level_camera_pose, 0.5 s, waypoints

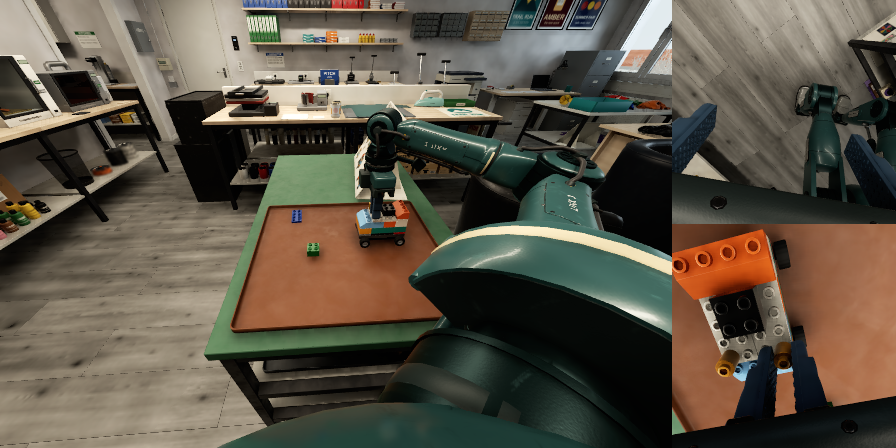R 101 328 485, 1 100 -1, 8 -1 -100, 14. L -407 275 -142, 0 100 1, 71 0 70, 110. Base. Head -44 37. Camera 1298, 0 60 80, 100 0 0
R525582371501600499508499400014 L398569214500600501571500570110 B500500500 E500500

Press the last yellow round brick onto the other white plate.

R525581372502600500508500400000
